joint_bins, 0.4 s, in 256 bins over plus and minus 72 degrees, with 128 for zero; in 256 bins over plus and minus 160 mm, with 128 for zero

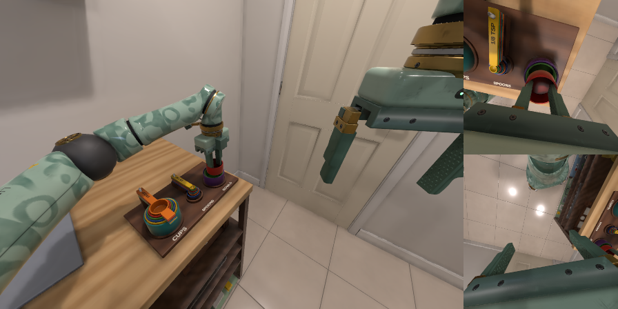R joints 145 39 -90 112 -95 127 -148, 384 -150 278, 0 0 -100, 0 100 0, 110. L joints 103 21 -77 69 -140 127 66, 619 136 89, 0 0 -100, 89 -45 0, 32. Torso joints 219. Base. Camera 208 14 412, 82 13 -55, 15 -99 0

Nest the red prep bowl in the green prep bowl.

128 128 128 128 128 128 128 255 127 129 128 127 128 127 128 81 128 128 128 128
